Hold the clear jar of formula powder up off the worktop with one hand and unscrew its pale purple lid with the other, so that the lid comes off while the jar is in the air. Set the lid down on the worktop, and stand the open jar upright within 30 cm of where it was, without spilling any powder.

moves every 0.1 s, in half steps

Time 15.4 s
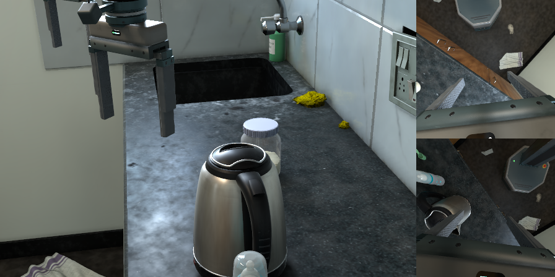C524 R462589467500600500420500561128e440506386 L408590597500600500420500561128e323532600

R496498499 L496498499
R498498500503492496500
R502498502506478491500
R506498503509464483500
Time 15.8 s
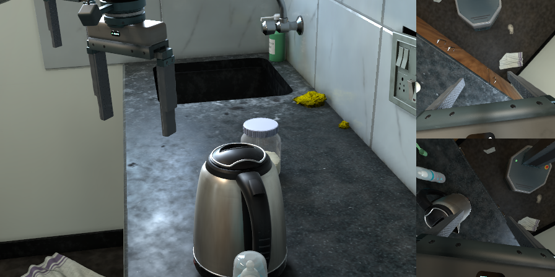C524 R462589467502600502417501555128e440507385 L408590598500600500420500561128e323532600

R510500504510454477500
R515502505509446473500
R521504506507440469500
R527508507506436466500
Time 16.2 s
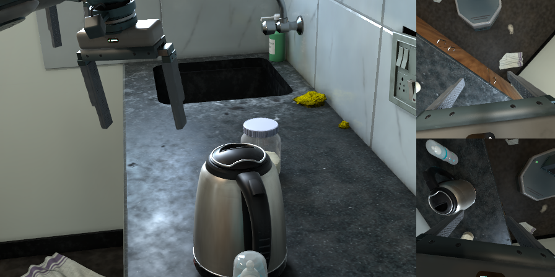C524 R465590468515598510405512529128e439514379 L408590597500600500420500561128e323532600

R533512510504432462500
R538516512501428458500
R544518517498426453500
R546524526494426448500
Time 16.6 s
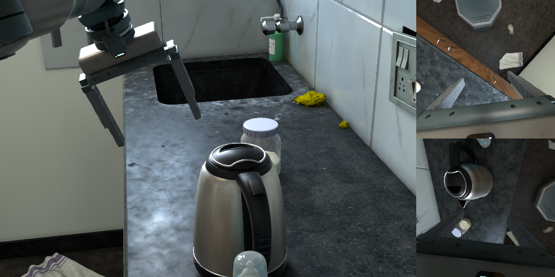C524 R472593471532593520406534490128e438520374 L408590597500600500420500561128e323532600

R547530536491426446500
R545536548487426441500
R540540561484426439500
R535544573480428436500
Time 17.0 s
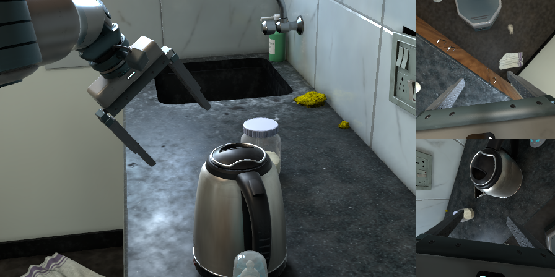C524 R480599479549581531434558453128e440525374 L408590597500600500420500561128e323532600

R531546582477432433500
R528548586473436433500
R526550587470442434500
R528552588468448434500e534740554
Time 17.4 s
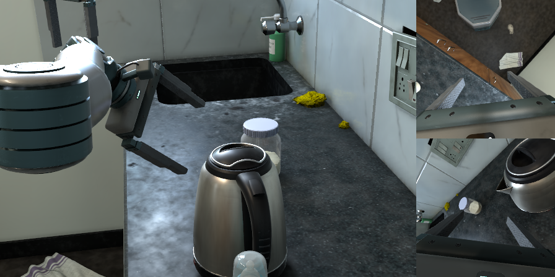C524 R484607493563566541480565427128e449548380 L408591597500600500420500561128e323532600

R530556590466452434500e516734563
R533558595465456431500
R537560595465460431500
R541562594462464433500
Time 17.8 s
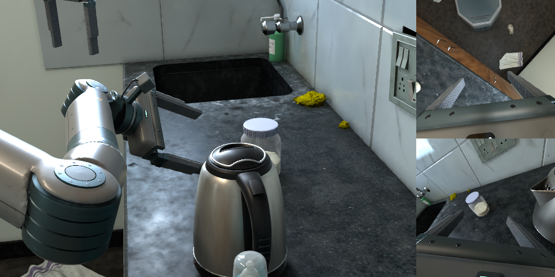C524 R490617508573549547522549416128e451582390 L408590597500600500421500561128e323532600

R548562589464468437500
R551560582463474441500
R557556572464478445500
R559552562465480452500
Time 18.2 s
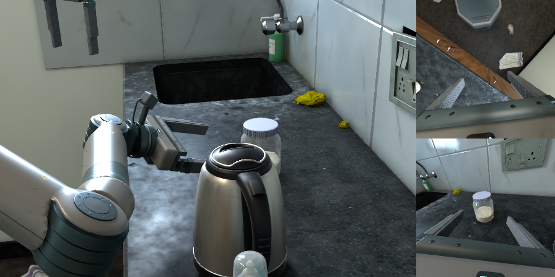C524 R499626521580533551546521414128e449599401 L408590598500600500420500561128e323532600

R560544555468484460500
R552534541472488471500
R535520524
R516508511491496492500
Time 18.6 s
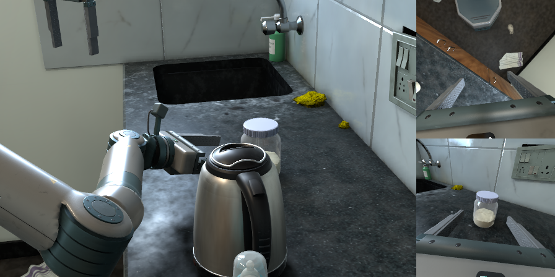C524 R507632528581528552554501416128e449604408 L408591598500600500420500561128e323532600

hold
hold
hold
hold
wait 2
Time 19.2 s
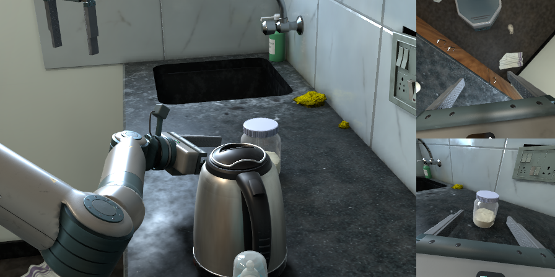C524 R507632528581528552554500416128e449604408 L408590597500600500420500561128e323532600

R496494497
hold
hold
hold
R513502510
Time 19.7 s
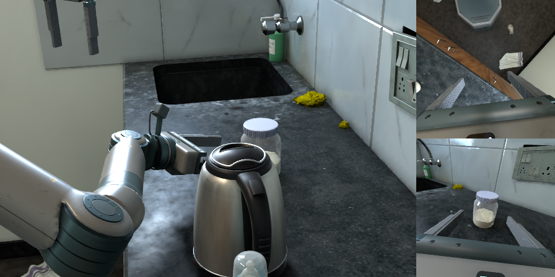C524 R507632528581528552554500416128e449604408 L408590597500600500420500561128e323532600

R531506521
R553514535
R565518545
R573520549
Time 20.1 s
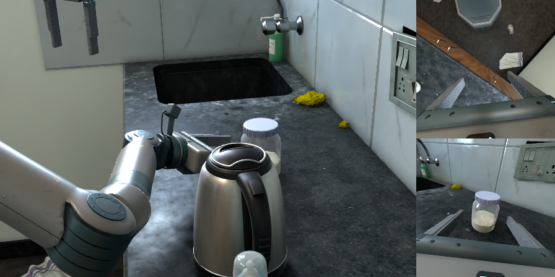C524 R514634532581528552554500416128e450606413 L408590597500600500420500561128e323532600

R573518549
R562514541
R547512532
R529506519
